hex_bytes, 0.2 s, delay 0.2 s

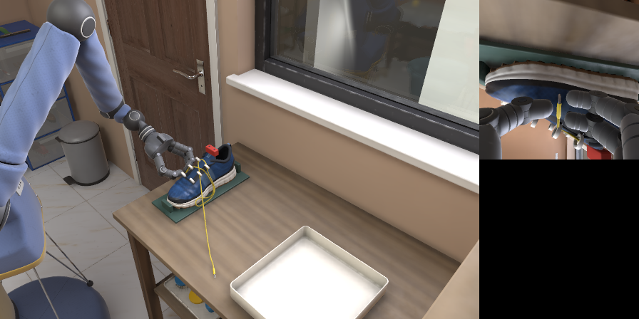R -207 888 1146, 70 52 -49, 58 -1 82, 15, tips 0 -19 158, 15 18 160, -15 18 160. Base. Camera 961, -1 59 81, 100 2 0

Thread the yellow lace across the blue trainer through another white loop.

7FF7FC80D800800800E74800800800800800800800800800800800800
